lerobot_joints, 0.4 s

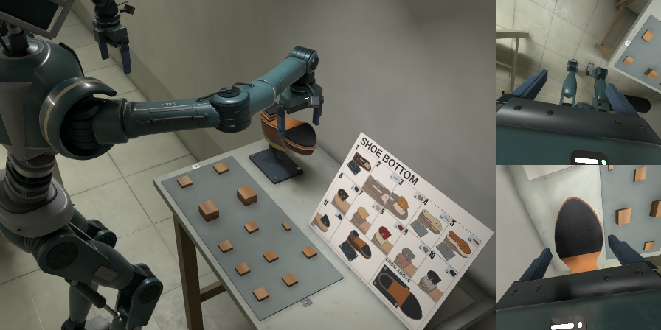R joints 95 42 -98 57 -84 87 -63, 589 -366 212, 1 1 -100, -98 21 -1, 107. L joints 152 29 -134 126 134 -62 63, 328 130 316, 0 0 -100, 0 -100 0, 110. Torso joints 401. Base. Camera -353 -1172 1077, 53 57 -63, 73 -68 0
{"right_j1.pos": 94.8, "right_j2.pos": 42.4, "right_j3.pos": -98.2, "right_j4.pos": 57.3, "right_j5.pos": -84.2, "right_j6.pos": 87.3, "right_j7.pos": -63.2, "right_grip.pos": 97, "left_j1.pos": 152.0, "left_j2.pos": 29.1, "left_j3.pos": -134.3, "left_j4.pos": 125.5, "left_j5.pos": 134.1, "left_j6.pos": -62.2, "left_j7.pos": 63.5, "left_grip.pos": 100, "t1.pos": 401.0, "forward.pos": 0.0, "left.pos": 0.0, "turn_left.pos": 0.0}

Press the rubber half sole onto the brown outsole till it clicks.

{"right_j1.pos": 102.0, "right_j2.pos": 45.3, "right_j3.pos": -96.3, "right_j4.pos": 64.9, "right_j5.pos": -83.1, "right_j6.pos": 95.2, "right_j7.pos": -58.2, "right_grip.pos": 97, "left_j1.pos": 152.1, "left_j2.pos": 29.1, "left_j3.pos": -134.3, "left_j4.pos": 125.6, "left_j5.pos": 134.0, "left_j6.pos": -62.2, "left_j7.pos": 63.5, "left_grip.pos": 100, "t1.pos": 401.0, "forward.pos": 0.0, "left.pos": 0.2, "turn_left.pos": 0.0}
